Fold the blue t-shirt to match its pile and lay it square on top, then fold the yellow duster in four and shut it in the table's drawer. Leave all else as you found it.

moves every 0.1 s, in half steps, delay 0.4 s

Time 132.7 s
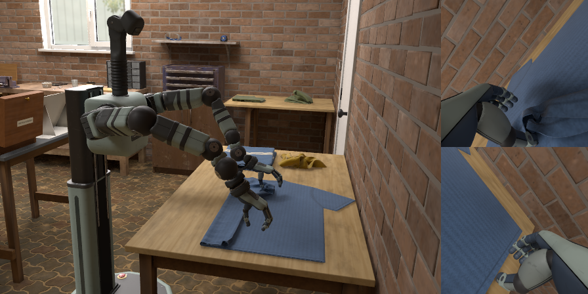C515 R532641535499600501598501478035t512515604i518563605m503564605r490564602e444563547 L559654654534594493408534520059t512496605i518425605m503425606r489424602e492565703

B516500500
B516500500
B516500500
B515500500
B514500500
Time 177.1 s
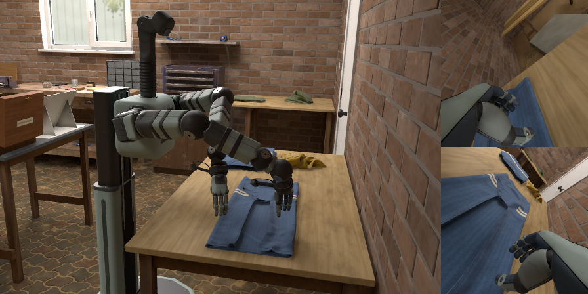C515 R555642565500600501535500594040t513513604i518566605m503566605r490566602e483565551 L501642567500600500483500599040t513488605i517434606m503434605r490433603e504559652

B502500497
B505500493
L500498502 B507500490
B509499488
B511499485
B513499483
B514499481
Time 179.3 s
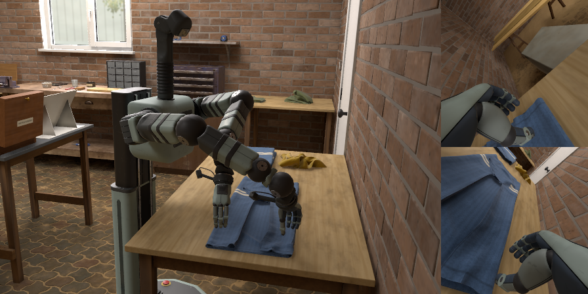C515 R555642532500600501553500585040t513513604i518566605m503566605r490566602e481565533 L502642545500600500503500600040t513488605i517434606m503434605r490433603e522559628

R498520502500498500500t500499500 L498520502498502500500
R498532502500496500500 L496530499e507534497
R498538502i500501500m500501500r500501500 L496538499498502500500i500499500m500499500e511548498
R496540501498498500500 L496540499498502500500e509550498
R496538501498496500500 L494538501496502499500e508548500
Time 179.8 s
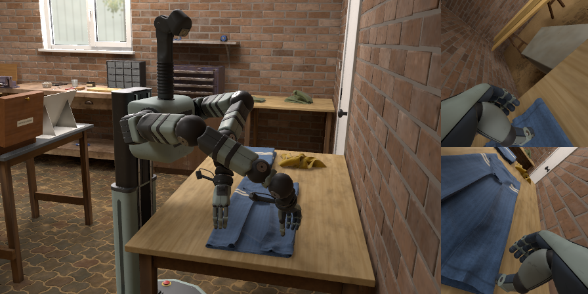C515 R554644532500600501553500585040t513513604i518566605m503566605r490566602e481566532 L502643544500600500504500600040t513488605i517434606m503434605r490433603e522560627

R495532503 L494532501e503540496
R497524504500498500500 L498524502498502500500e500526498
R497512504 L498512502e498514498
hold
L497498504
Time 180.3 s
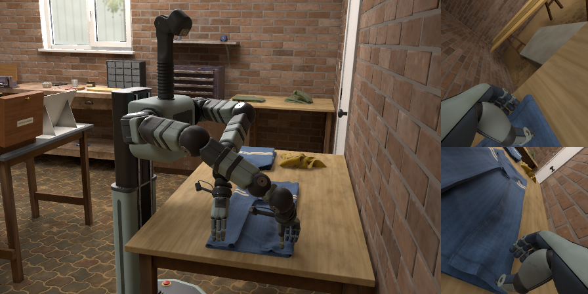C515 R554654531500600500550500587041t513513604i518566605m503567605r490567602e484573533 L501654543500600498505502600041t513487605i517434606m503433605r490433603e524570627

hold
hold
R498500502
R498502502m500499501 L500502502
R497504504 L500504502
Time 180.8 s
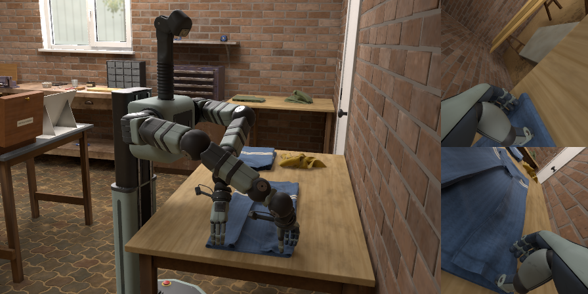C515 R554657532500600500550500587041t513513604i518566605m503567605r490567602e484576534 L500656543500600497506503600041t513487605i517433606m503433605r490433603e524574627

R497504504 L500504502
R497504504 L500504502
R497504504 L500506502
R497504504m500501499
R497506504 L499504504
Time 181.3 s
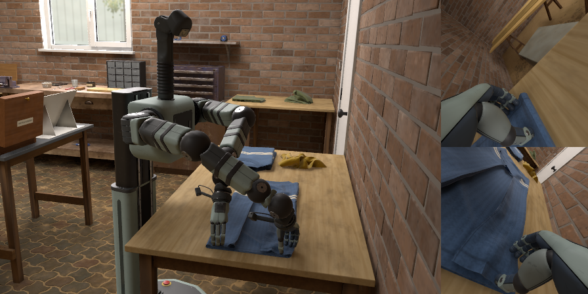C515 R554658531500600500550500587041t513513604i518567605m503566606r490567602e484577534 L500657543500600497506503600041t513487605i517433606m503433605r490433603e524574626

Rt500501500i500498500m500499500r500498500 Lt500498500i500502500m500502500r500502500
R499504504t501505500m500498500r500495500 L499504506t500496500i500503500m500501500r500505500
R499506506t501513499i500494500m500496500r500494500 L500506508t501488498i500507499m500503499r500506500
R499506506t502523495i499488498m500493499r500495500 L500506508t502477495i500513498m500506499
R499506506t503531490i499482496m500490498r500496500 L500504508t503469490i500518496m500510498r500504500
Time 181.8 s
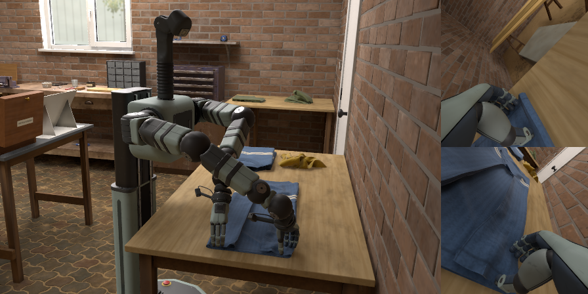C515 R554659532500600500550500587041t512512604i518566605m503566605r490567602e484578534 L500658543500600497506503600041t512488605i517434606m503433605r490433603e524575626

R499504506t502523492m500491498r500495500 L500504508i500515496m500509498r500504500
R499504504t501509497i500491498m500494499r500494500 L500504508t501490496m500507499r500506500
R499504504t500499502i500496500m500497501r500494500 L500504510t500501502i500505499m500503501r500506500
R499504506t500498502r500495500 L500504510t500504503i500504500r500505500
R501504506t499496502i500499500m500500501r500498500 L500504510t499505503i500502500r500504500
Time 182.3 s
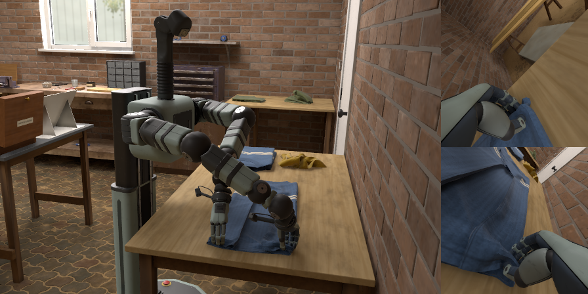C515 R554659532500600500550500587006t514536599i517554603m503556603r490560602e485578535 L500658544500600497506503600006t514463599i517447604m503442603r490440603e525575627

R501506506t499493502i500501501r500501500 L500506510t499505502i500502500r500504499
R499506506t499490503i500503502m500502502r500503500 L502506513t499505502i500500501m500500501r500502499
R499504506t499493502m500501501r500501500 L502506513t499508503i500498501m500499501r500499499
R499506506t500497501i500503501m500502501r500498500 L502506513t500505502m500498501r500499500
R501506506t500506499i500498500m500499500r500494500 L502508511t501496499i500503499m500501500r500502500
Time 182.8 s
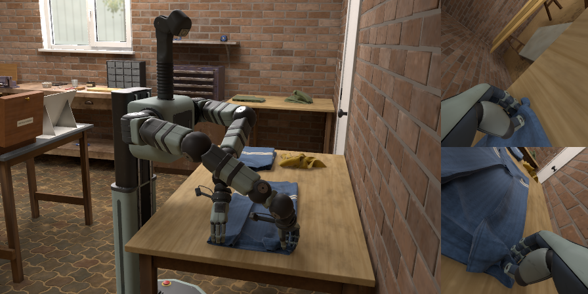C515 R555659533500600500550500587007t513533602i517551604m503553604r490553602e485578535 L500658545500600497506503600006t513466601i518448604m503446604r490447603e526574628

R500506508t501515495i500493498m500496499 L500508510t502486495i500509497m500505499
R500506508t503524490i500488496m500494498 L500506512t503478490i499514495m500508497
R501506506t503526487i500486494m500493497r500498500 L502506513t503477488i499515494m500508497r500502500
R499504506i499486494m500493497 L502506511t503478488r500502500
R498506508t503524487r500498499 L500506510i500515494
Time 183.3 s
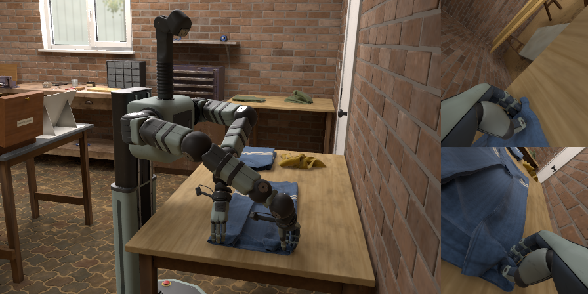C515 R555659534500600500550500587009t513529603i517551605m503552604r490551603e485578535 L501658547500600497506503600009t513468603i518447605m503446605r489448602e527574629

R500506508t503525487i499485494m501493498r500497499 L500506512t504478488i500516494m501507498r500502500
Ri500484493m501492497 L502506513r500503500
R501504506 L502508513i500517493m501508497
R501506506t504525486i501483493r500498500 L500508510t504477487i500518493r500503500
Rt504525486
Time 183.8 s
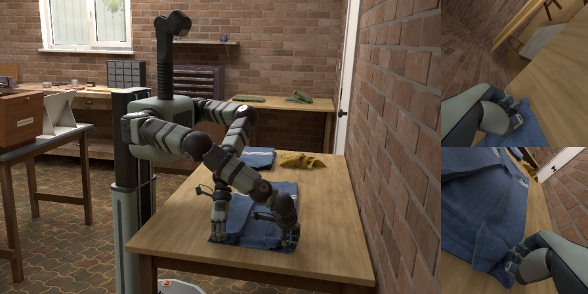C515 R556659535500600500550500587002t513535602i516549604m503550604r490548602e486578536 L501658548500600497506503600001t513463601i517449604m503449604r489450602e527573629

L499506506m500508497
Rt502526486m500492497
Lm500508497r500503499
R495506503r500498499
Ri495483493
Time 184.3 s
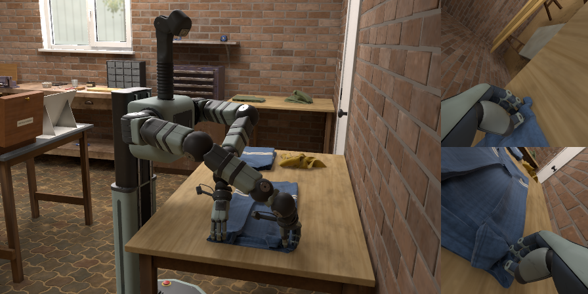C515 R557659536500600500550500587002t516535602i521549605m503549604r489547603e486578536 L501658549500600496506504600001t515463602i522450604m504449604r489451603e528573630

Rm501491496r500497500 Lm500508496r501503499
R495504503t501527485 Lt502476486
R495498503498500502500 L498498508
R495488503i495483492 L498490508500502500500
R499476506498498502500 L498480508
R500468508496498501500 L498470508498502500500i494516493
R498464512496498501500t501528485i492484493m500490496 L500466508498504500500
R498460510495498503500 L500464510498504502500i496517493
R500458510495498503500r501497499 L500462510496504501500i500518492
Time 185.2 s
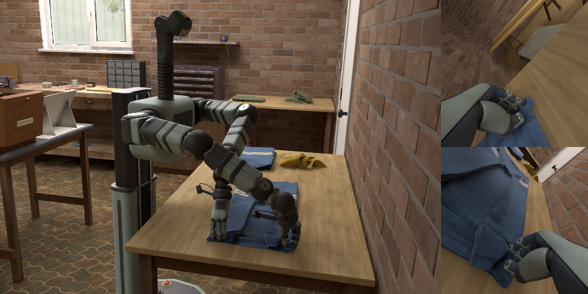C515 R556658536499600499550501587001t516535603i523549605m504549605r489546603e486577536 L501657550500600497507503600000t515463602i522451605m503450604r489452603e528572631

R502458513495498503500t501529484 L502460513496504501500m501508497
R501456515495496503500m501490495 L501458516496506501500t503476487r500502500
R501454518496496501500i492483492 L502454519496506501500i492516493m500509496
R502452521496496501500 L504452523496506501500t502475486i492515494m500510496
R502452521495496503500i495481491r500498499 L503454527496506501500t503475486i495517493e520480534
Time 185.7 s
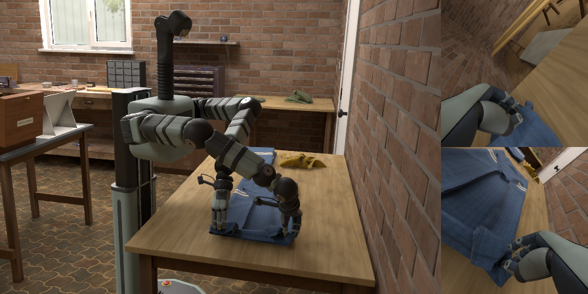C515 R557649537497600496548505588001t517534603i525548605m503549605r489546603e486568537 L501648551499600494510506599000t514463602i520450605m503450604r490453602e531566634

R504454523495496503500t503527485i502479491 L505454529494506501500i499519492r500502499
R505456525495496503500 L505456529494506501500m500510496
R503458527496496501500 L504458531496508501500t503474485
R503460527494496501500t501527484m500490495r500499500 L504462531496508501500i501519491
R503464529 L506464534496506501500i502520491r500501500
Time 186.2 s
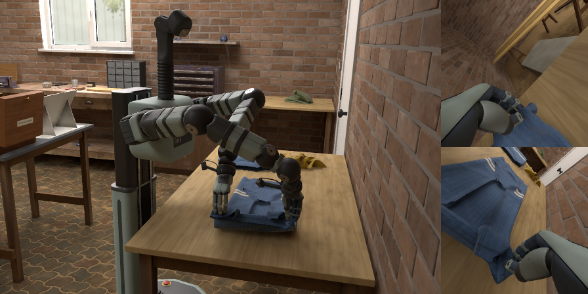C515 R557636541495600492545509589000t514536603i514550605m504548605r490543602e486558540 L502636556498600490515510598000t514463602i521451605m504450605r490454603e535558642

R504466531496498501500 L507466536496506501500m501510495
R504468531495496503500 L507468536496506501500
R504470531 L507470536498506502500
R504474531498498502500 L506474534498506502500
R503478529498498502500 L506478532496504499500
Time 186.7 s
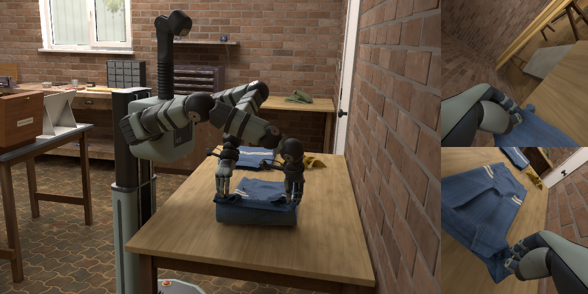C515 R559626548494599487542514590000t517537603i519550606m504548605r490543602e487550545 L504626564496599486521515597000t511462602i514450605m503451605r489456602e539552653

R503480527496498501500 L506480532498504500500
R503482525 L505482529498504502500e509502536
R502484521498498500500 L503486525498504502500e510506532
R501488518 L502490521
L502492513500502500500
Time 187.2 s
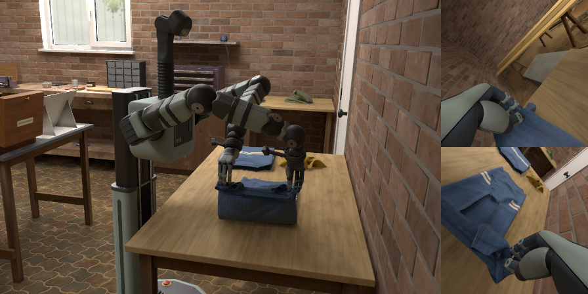C515 R561618556493598484539518590000t517537603i519550606m504548605r490542602e488545550 L506618573495598482526518595000t513462602i517450605m503451605r489456602e542548664

R497498504 L499496504
hold
hold
hold
hold
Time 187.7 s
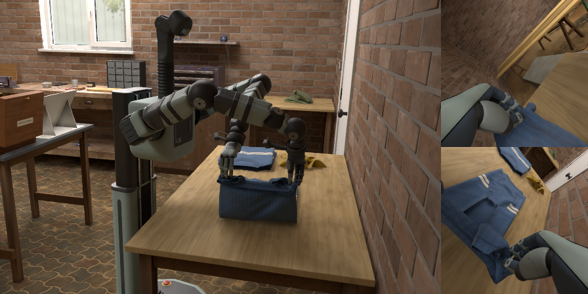C515 R562615561493598482538519591000t517537603i519550606m504548605r490542602e488543553 L508615579494598481529520594000t513462602i517450605m503451605r489456602e543547672

hold
R498498500 L498500500
hold
hold
hold
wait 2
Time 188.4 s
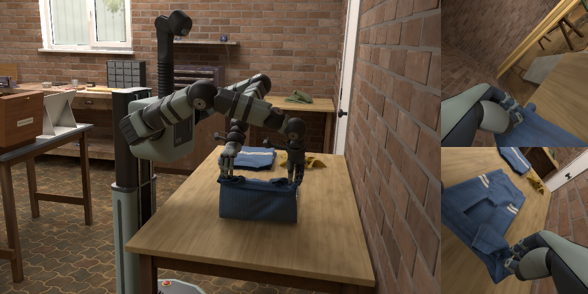C515 R562615560493598482538519591000t517537603i519550606m504548605r490542602e488543553 L508615579494598481529520594000t513462602i517450605m503451605r489456602e543547672

hold
L498498502
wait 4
B500501500
B500502501
B499503502
B499504502
B499506503
B499507504
B498507504
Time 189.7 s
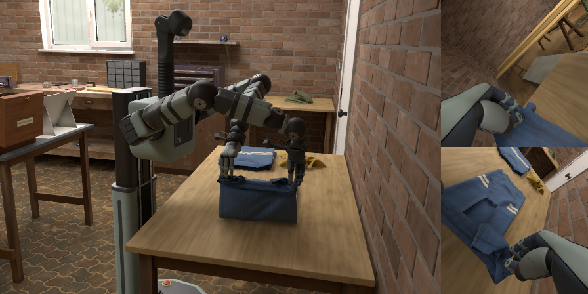C515 R562615561493598482538519591000t517537603i519550606m504548605r490542602e489543553 L508615579494598481528520594000t513462602i517450605m503451605r489456602e543547672

B498508505
B497510505
B497510506
B497511506
B497512507
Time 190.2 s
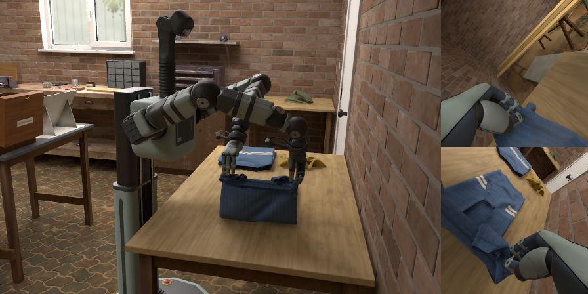C515 R564615566493598482536519591000t517537603i519550606m504548605r490542602e490543557 L510615584494598481527520594000t513462602i517450605m503451605r489456602e543547676

B497513507
B497513508
B497514508
B496515508
B496515508
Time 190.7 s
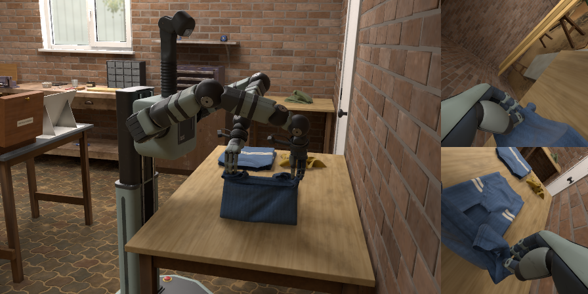C515 R567615575493598482534519592000t517537603i519550606m504548605r490542602e493543564 L512615591494598481525520595000t513462602i517450605m503451605r489456602e543547685

B496515509
B496516509
B496516509
B496516509
B496516510
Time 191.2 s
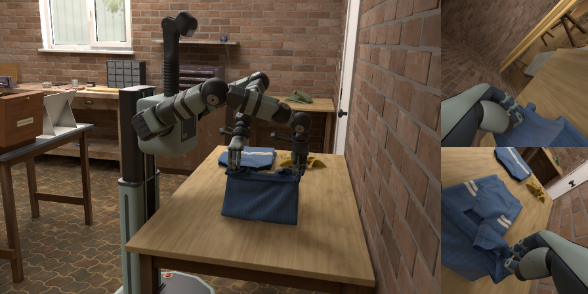C515 R570615587494598482531519593000t517537603i519550606m504548605r490542602e497543574 L515615602495598481522520596000t513462602i517450605m503451605r489456602e544547696

B496517509
B496517509
B496517509
B496516510
B496516509
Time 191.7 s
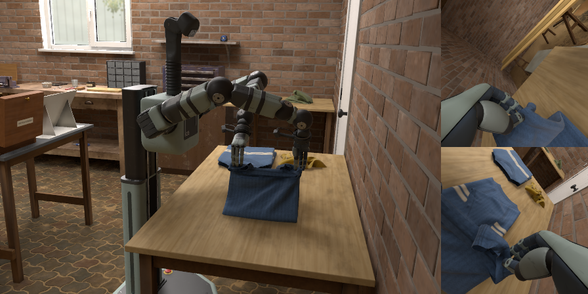C515 R574615601495598482528519594000t517537603i519550606m504547605r490542602e501543585 L518615613496598481519520596000t513462602i517450605m503451605r489456602e543547708

B496515509
B496515509
B496515508
B496515508
B497514508
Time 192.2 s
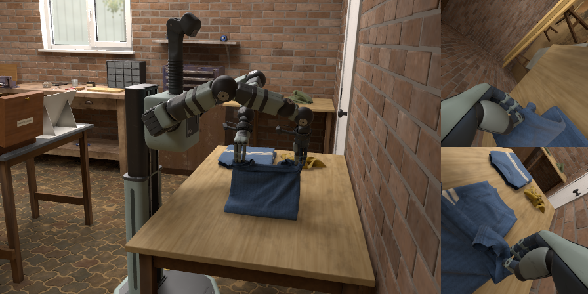C515 R577615615495598482525519595000t517537603i519550606m504547605r490542602e505543596 L520615625496598481515520597000t513462602i517450605m503451605r489456602e543547721

B497513508
B497512507
B497511506
B497511506
B498510505
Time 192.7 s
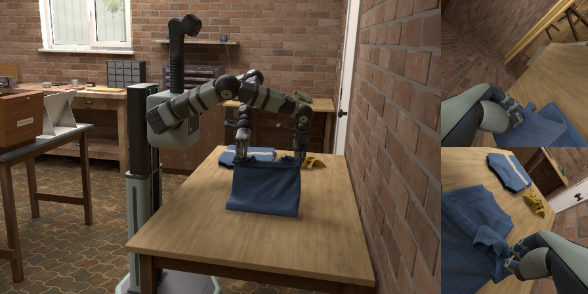C515 R579615627496598481522519596000t517537603i519550606m504547605r490542602e507543606 L522615636497598480512520597000t513462602i517450605m503451605r489456602e541547733

B498509505
B498508505
B498507504
B499506503
B499505503
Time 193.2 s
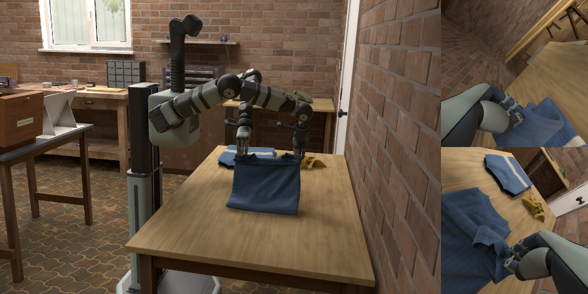C515 R580615636496598481520519596000t517537603i519550606m504547605r490542602e509543614 L523615644497598480510520598000t513462602i517450605m503451605r489456602e540547741

B499504502
hold
B500501501
hold
hold
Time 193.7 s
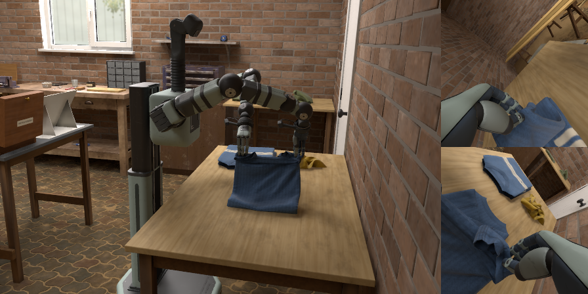C515 R581615642496598481518519596000t517537603i519550606m504547605r490542602e511543619 L524615649498598480509520598000t513462602i517450605m503451605r489456602e540547746

hold
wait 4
R498502508 L498502508498500500500
R499506514498500500500 L501506516498502500500
R500510520 L501510525496502499500
R501510525496500501500 L501512529496504501500
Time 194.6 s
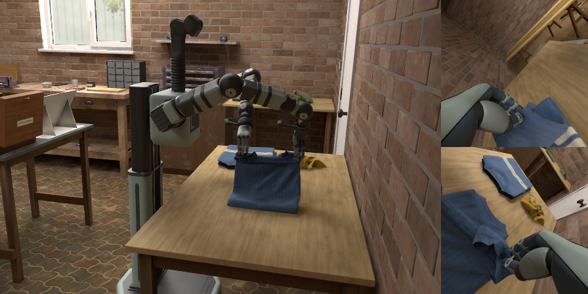C515 R581615643496598481518519596000t517537603i519550606m504547605r490542602e511543620 L524615649498598480508520598000t513462602i517450605m503451605r489456602e539547747

R503512527 L502516531496504501500
R503516527496502501500 L502516531494504501500
R501520529496502501500 L502518531494504501500
R501520529496500499500 L504522533494504501500
R503522529496500499500 L503524535494504501500
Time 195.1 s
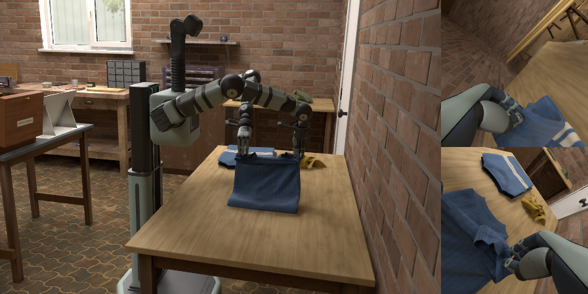C515 R582617646496598480518521596000t517537603i519550606m504547605r490542602e512544623 L525617653497598478510522597000t513462602i517450605m503451605r489456602e540550753

R503526529496502501500 L503526535494504501500
R503528527494502501500 L504528533494504501500
R503528527 L506530532494504501500
R503532525496500501500 L506532532494504501500
R503534525494502501500 L504536531494504501500
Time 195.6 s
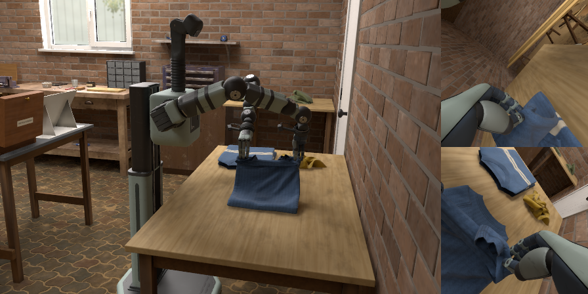C515 R583623654495597476519525595000t517537603i519550606m504547605r490542602e515547629 L526623662496596473514528595000t513462602i517450605m503451605r489456602e540556763

R501536525494502501500 L505538529494506501500e494540533
R502536523 L505538527494506501500
R502538519496502499500 L504536523494504501500
R501538516494502501500 L502538521494502501500
R499536514 L502538519
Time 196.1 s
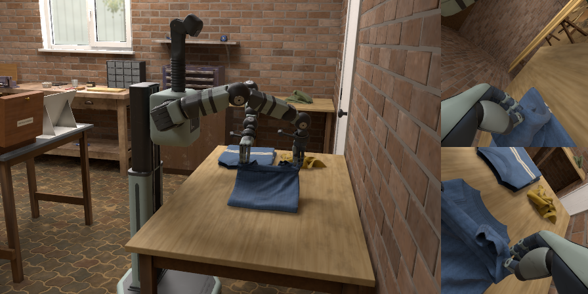C515 R585631661494595471520530593000t517537603i519550606m504547605r490542602e518553636 L528631671493594467517534593000t513462602i517450605m503451605r489456602e539565773

R500534512496500499500 L501534516496500501500
R500532510496500499500 L501534515
R498530508 L502532513496500499500
R498528508498500500500 L500528510
R497524506 L500526508498500500500
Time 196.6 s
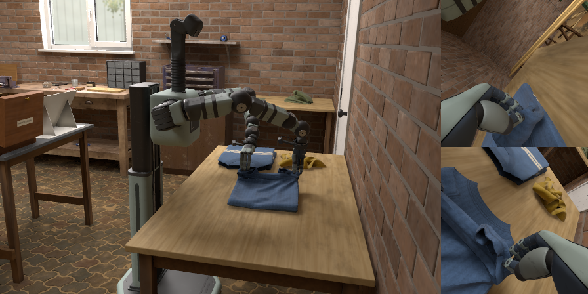C515 R586642666492594467520534592000t517536603i519550606m504547605r490542602e521562643 L530642678492592462520539590000t513462602i517450605m503451605r489456602e537574779

R497522504498500502500 L499522506
R498516502 L497518506
R496510501 L498510502500500500500
L498502500
hold
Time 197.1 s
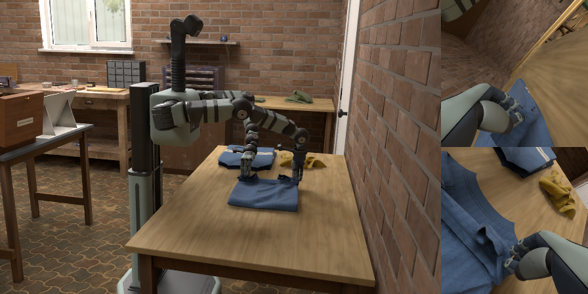C515 R587650669492593464520536591000t517536603i519550606m504547605r490542602e522569646 L530650681491591459519542589000t513462602i517450605m503451605r489456602e536579781

hold
hold
hold
R496498497 L498500498
hold
hold
L496498497
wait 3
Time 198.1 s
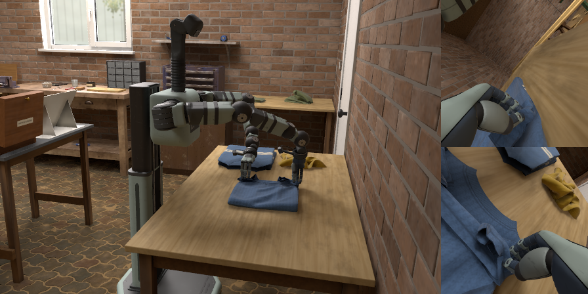C515 R587653669492593464520537591000t517536603i519550606m504547605r490542602e522572648 L530653682491591459519542589000t513462602i517450605m503451605r489456602e536581781

R494498497502500498500 L498500498502500500500t504477487i500518492m500509496
R494498497504500499500t499520490i497483493m500493497r500501500 L498500498504500499500t503481490i500516493m500508496
R496498497506500499500t497506498i498492497m500498499r500505500 L498498500507500497500t501486494i497512496m500506498r500499500
R496498499509500498500t496495501i499497499m500501500r500506500 L498498500509500498500t499498499i495506498m501503499r500496500
R496498501511500496500t497491501i501500499m500504500r500507500 L498498500511500498500t499508502i498499500m501499500r500493500
R496498499511500496500t496493501i501498499m500502500r500503500 L498500500511500498500i499500500m501500500r500496500
R496498499513500498500t497492500i501503499m500504500r500505500 L498498502513500498500t500510501i499496500m500496500r500495500
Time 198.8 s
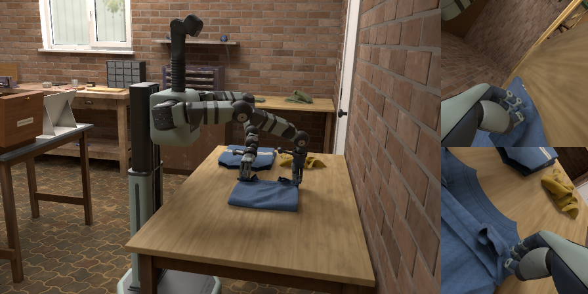C515 R587653669492594465520535591000t516536603i517551606m503547605r490543602e522572647 L530653681492592461520540589000t514463603i522451605m503451605r489456602e536580780

R496498501513500498500t499497500i500502500m500502500r500503500 L498498502515500497500t500504500i500498500m500499500r500499500
R495498503515500497500t500496500i500505500m500505500r500505500 L500498502515500497500t500504500i500496500m500496500r500496500e507484487
R497498506515500495500t501499500i500503501m500502500r500503500 L499498504517500497500t500501500i500499500m500499500r500498500
R497498506515500495500t501496500i500505500m500505500r500505500 L499496506519500496500t500504500i500496500m500495500r500495500
R499498506517500497500t500498500i500502500m500502500r500502500 L498496508520500494500t500501500i500499500m500498500r500498500
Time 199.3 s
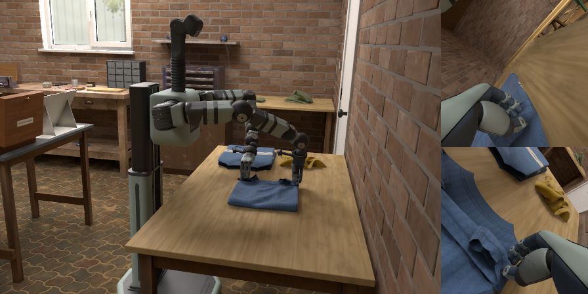C515 R587653670494597475521525594012t512526604i518551605m503551605r490551602e522570642 L531653682493595471520530593010t513473605i517450605m504449605r489449602e538577778

R500498512519500496500t500495500i500504500m500504500r500504500 L500498510523500494500t500504500i500496500m500496500r500496500
R499498516519500496500t500498500i500502500m500501500r500502500 L501498515525500495500t500501500i500498500m500499500r500499500
R498498520519500496500t500496500i500505500m500504500r500505500 L502498519525500495500t500505500i500495500m500496500r500496500
R502498523519500496500t500499500i500502500m500501500r500501500 L504498523523500494500t500501500i500499500m500499500r500499500
R503498527517498497500t500497500i500503500m500504500r500503500 L505498527519500496500t500504500i500496500m500496500r500496500
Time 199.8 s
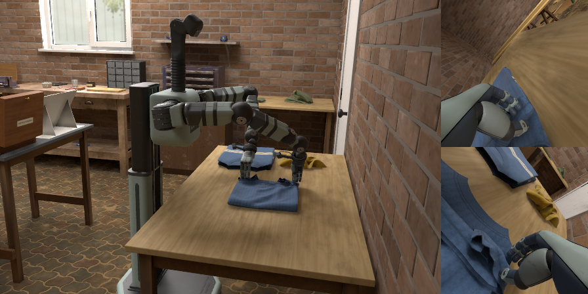C515 R587653672498599490522510597021t513522604i518556605m503556605r490557602e522571636 L531653685497599487521513597017t513476604i518446605m504445605r489445602e539570774

R503498529513500496500t500498500m500502500r500501500 L505498529515500497500t500501500i500499500m500499500r500499500e497488504
R503498537511500496500t500497500i500502500m500502500r500502500 L505498536513500498500t500504500i500496500m500496500r500496500
R505498540511500498500m500501500 L505498540511500498500t500502500i500499500m500499500r500499500
R503498537509500498500r500501500 L505498536509500498500t500503500i500497500m500497500r500497500
R503498529507500497500i500501500m500501500r500501500 L506498530507500497500i500499500m500499500r500499500
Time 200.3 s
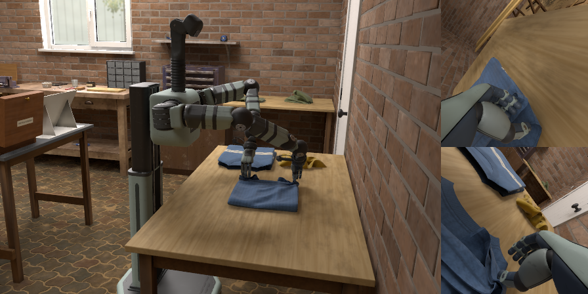C515 R588653679501600506521493597029t512518604i518561605m503561605r490561602e522576632 L533652692502600508521492597026t512480604i518441605m504441605r489441602e540562768

R501496518504500499500 L503498517t500502500i500498500m500498500r500498500
R497494507t500499500i500501500m500501500r500501500 L500496508
R496488501502500500500r500501500 L497490504t500502500r500498500
R494482499t500498500i500501500m500502500r500502500 L496482499500500502500i500499500m500499500
R494476497 L496476497498500502500i500499500m500499500
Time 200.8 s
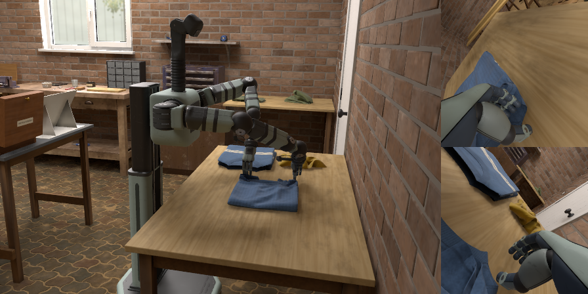C515 R590653689504599514521485597033t512516604i518562605m503562605r489563602e522581637 L535652701504599516521484596032t512483604i518438605m504438605r489438602e538559772

R493472495498500500500i500502500 L498474498496500501500t500501500i500499500m500499500r500499500
R493472495r500501500 L498474498494500501500t500502500i500499500m500498500r500499500
R493474495t500498500m500501500r500501500 L498474498494500501500i500499500r500499500
R495476495498500500500 L496474497i500498500r500499500
R495478495 L497478495496500501500i500499500
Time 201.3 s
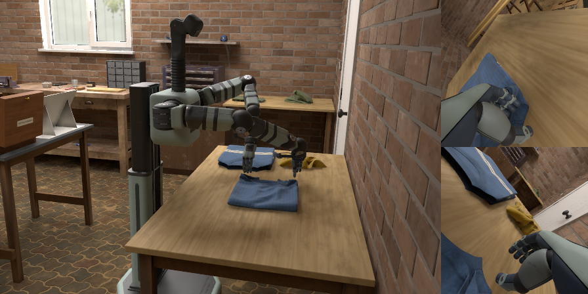C515 R590649690503599515521485596037t512515604i518564605m503564605r489565602e522579636 L535648702503599515521485597036t512485604i518436605m504436605r489436602e537557774

hold
hold
R496498499 L498498500
hold
hold
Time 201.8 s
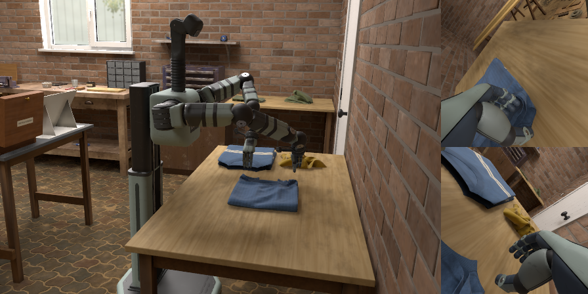C515 R589643689503599513521486597040t512513604i518565605m503565605r489566602e522572634 L535642701502600510521490597039t512487604i518435605m504435605r489435602e534555778

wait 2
R495492485498500502500i500501500m500501500r500501500 L495494485498500500500t501501500i500499500m500499500r500499500
R491488472496500501500t501499500i500502500m500502500r500502500 L494488470494500501500t501502500r500498500
R487482461494500501500 L491484460492502500500i500498500m500499500
R484480454494500501500t500499500 L489482451492500500500m500499500
R484480446493500503500t500498500i499501500r500501500 L488482445491500502500t500501500m500498500r500499500e516506470
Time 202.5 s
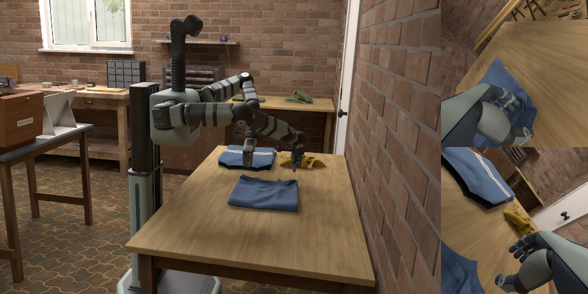C515 R589643688503599513521486597040t512513604i518565605m503566605r489566602e522572634 L535642701502600510521490597039t512487604i518435605m504435605r489434602e534555778

R483484440493500503500i499501500m500501500r500501500 L487484440491500502500t500501500i500499500r500499500
R484488436494500501500i500502500r500501500e485480460 L486490434t500501500i500499500r500498500
R482494433494500501500t500499500m500501500r500502500e488488459 L485496428498500500500t500502500i500499500m500499500
R479498429496500501500t500499500m500501500e487490461 L484498426i500498500m500499500
R480498425496500501500t500499500i500501500m500502500 L482500423m500499500r500499500
